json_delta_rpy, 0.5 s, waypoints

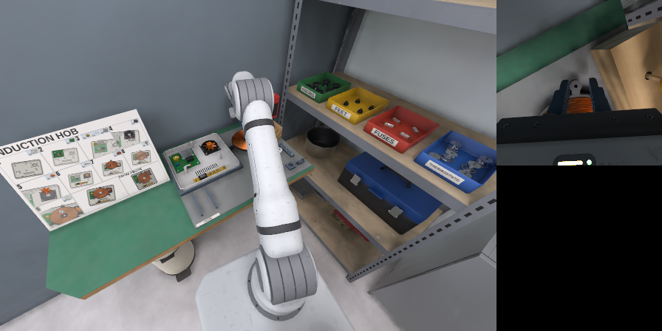R 753 -212 43, 10 -27 -96, -24 -94 24, 29. Base. Camera -5 117 648, 60 -27 -75, -41 -91 0

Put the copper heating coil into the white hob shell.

{"arm": {"position": {"x": -42.3, "y": 15.1, "z": 31.0}, "rotation": {"roll": 1.8, "pitch": -5.4, "yaw": 11.5}}, "base": {"forward": 0.1, "left": 0.0, "turn_left": 0.0}}
